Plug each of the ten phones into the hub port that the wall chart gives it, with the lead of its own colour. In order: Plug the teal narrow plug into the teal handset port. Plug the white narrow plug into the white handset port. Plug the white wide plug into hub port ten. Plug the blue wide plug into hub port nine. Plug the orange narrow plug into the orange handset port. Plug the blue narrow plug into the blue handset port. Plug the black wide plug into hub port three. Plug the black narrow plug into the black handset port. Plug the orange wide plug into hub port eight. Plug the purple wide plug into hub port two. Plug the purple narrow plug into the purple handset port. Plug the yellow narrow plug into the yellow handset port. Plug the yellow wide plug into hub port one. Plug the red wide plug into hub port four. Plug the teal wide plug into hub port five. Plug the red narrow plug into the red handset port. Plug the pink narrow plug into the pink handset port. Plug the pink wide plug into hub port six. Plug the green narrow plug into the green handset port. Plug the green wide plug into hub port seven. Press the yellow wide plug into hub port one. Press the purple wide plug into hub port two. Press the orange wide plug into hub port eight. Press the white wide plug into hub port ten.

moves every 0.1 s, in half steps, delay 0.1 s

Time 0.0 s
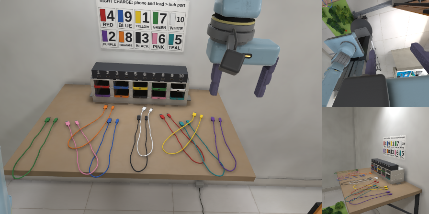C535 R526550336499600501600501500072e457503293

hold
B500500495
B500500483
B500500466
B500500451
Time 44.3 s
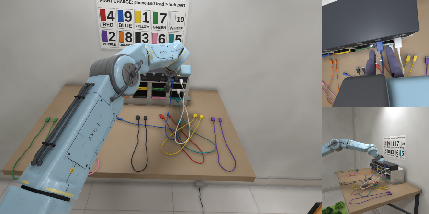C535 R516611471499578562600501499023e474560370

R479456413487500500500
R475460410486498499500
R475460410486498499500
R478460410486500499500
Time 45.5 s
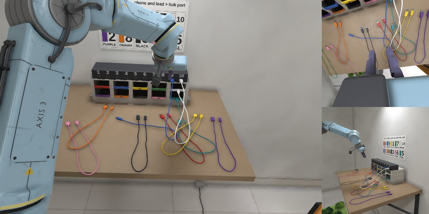C535 R505589427500590544600500499023e456522343

R500500500
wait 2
R502500501500498500500
R500498503503496500500
R502496504504496498500
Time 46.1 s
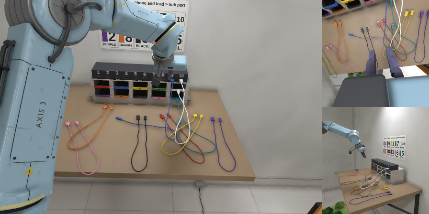C535 R505589427500590544600500500023e457522343

R502494504505496496500
R502494504508494496500
R504494505508494496500
R505492506509494495500
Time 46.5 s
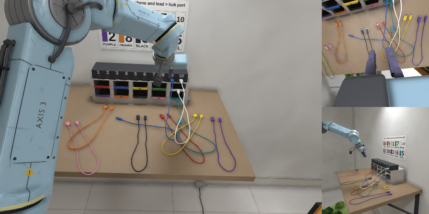C535 R506588428500588548600498504023e457521342

R505490509510492493500
R508488506512490491500
R511486506513490490500
R511484506515492491500
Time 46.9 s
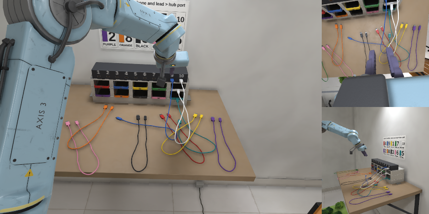C535 R507586429502584554599492509023e458520340

R510484507514492488500
R512482507515492487500e497494490
R515482507515492484500e497494490
R518480506516492482500e501492488
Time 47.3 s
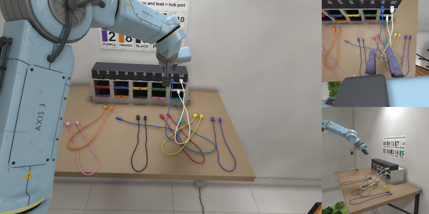C535 R509582431506577563597482514023e459519337

R519476505516494482500
R521474506517498481500
R522472507517500481500
R522470507519504479500
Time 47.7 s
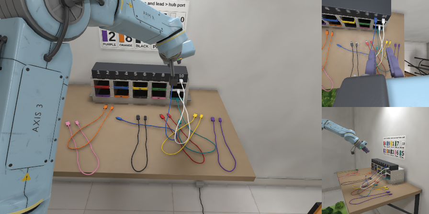C535 R513578432512569571594468515023e459517334

R524466508520510480500
R523464510521516483500
R519464512520522490500
R514468511520528497500
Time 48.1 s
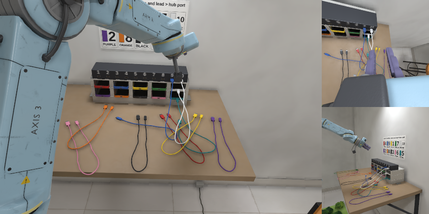C535 R519570434527554579587452503023e460515331

R510474507518534503500
R504480505517536511500e495498496
R495486504513536515500e501498496
R491496498511536519500e500498497
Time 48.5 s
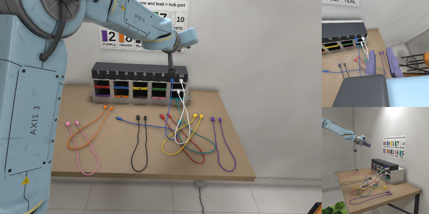C535 R521564435546545577586455475023e459514330

R482506497507538523500e497500500
R474514495500534523500e496502505
R470524492493530522500
R463534489486526522500
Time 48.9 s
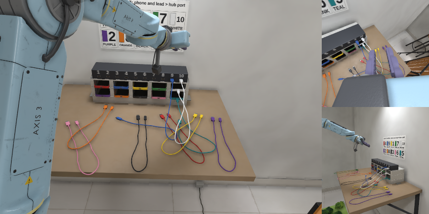C535 R517565434557549565582470451023e459514330

R454542487477518523500
R450544489473510522500e496508515
R449544491471502518500e493510520
R446540494471496515500e495510519
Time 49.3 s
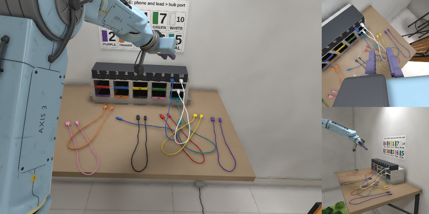C535 R508574432556568548579476443023e458515332

R449536494472490516500e497510518
R451534495472488516500e497510518
R450532497475484516500e497510518
R451526498478482516500e496510515
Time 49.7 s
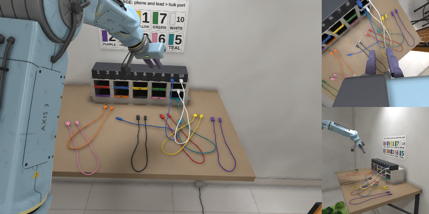C535 R496582430544583535585475453023e457517336

R451524498479482514500e498510516
R450522499481482515500e499510514
R451518498483482515500e497508513
R457516497486482515500e496508512
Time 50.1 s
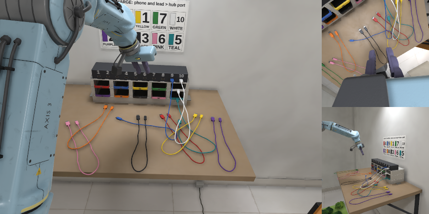C535 R485587430529592526593480469023e456520339

R458514498486482515500e497508513
R458512498487482513500e499508512
R460510500490484513500e498506509
R464508500493486512500e498506509
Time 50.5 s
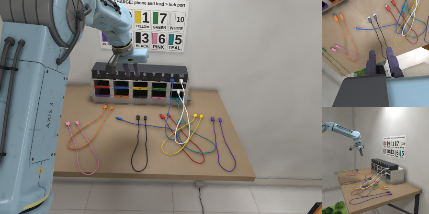C535 R475590430515597520598488484023e456521342

R468506498493488512500e497506508
R471506498494488511500e498504506
R477504500495490509500e498504506
R483504499495492506500
